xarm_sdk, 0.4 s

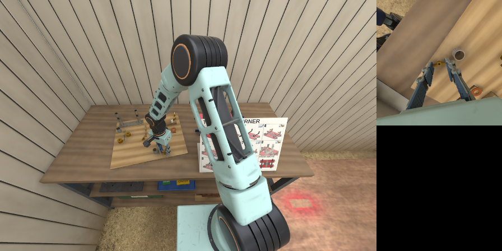R 417 257 38, 0 0 -100, 46 89 0, 35. Base. Head -2 48. Camera -2 132 728, 66 -2 -75, -3 -100 0
arm.set_servo_cartesian([416.8, 257.2, 37.5, 180.0, 0.1, 152.3])
arm.set_gripper_position(213)
base.move(0.0, 0.0, 0.0)
head.move(-1.9, 48.4)

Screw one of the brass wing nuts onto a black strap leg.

arm.set_servo_cartesian([435.7, 238.4, 67.9, 180.0, 0.1, 152.3])
arm.set_gripper_position(0)
base.move(0.1, -0.1, 0.0)
